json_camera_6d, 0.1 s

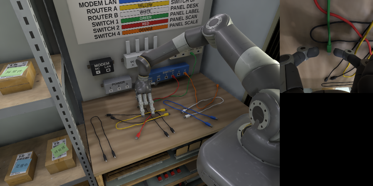R 4 68 1078, -8 85 52, 34 51 -79, 34, tips 0 -30 158, 30 125 157, 0 28 160, -30 122 159. Base. Camera 711, -4 -81 -59
{"arm": {"position": [0.004, 0.068, 1.078], "rotation": [0.937, -0.110, 0.331, 0.339, 0.514, -0.788], "gripper": 0.034, "thumb": [0.000, -0.030, 0.158], "index": [0.030, 0.125, 0.157], "middle": [0.000, 0.028, 0.160], "ring": [-0.030, 0.122, 0.159]}, "base": [0.000, 0.000, 0.000]}

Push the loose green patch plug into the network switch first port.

{"arm": {"position": [0.006, 0.077, 1.086], "rotation": [0.937, -0.108, 0.332, 0.338, 0.518, -0.786], "gripper": 0.034, "thumb": [0.000, -0.030, 0.158], "index": [0.030, 0.125, 0.157], "middle": [0.000, 0.028, 0.160], "ring": [-0.030, 0.126, 0.156]}, "base": [0.000, 0.000, 0.000]}
